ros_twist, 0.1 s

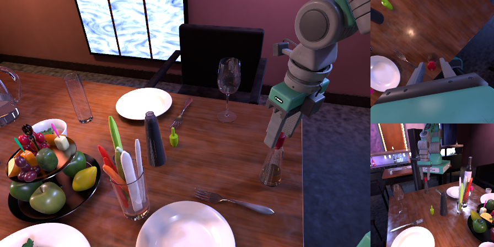R 107 -349 895, 2 -14 -99, -99 -13 0, 46. Camera 475 -40 1289, -32 -71 -62, -89 45 -5

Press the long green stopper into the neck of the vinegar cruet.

twist: {linear: {x: 0.000, y: 0.000, z: 0.000}, angular: {x: 0.00, y: 0.00, z: 0.00}}
gripper: {position: 0.046}
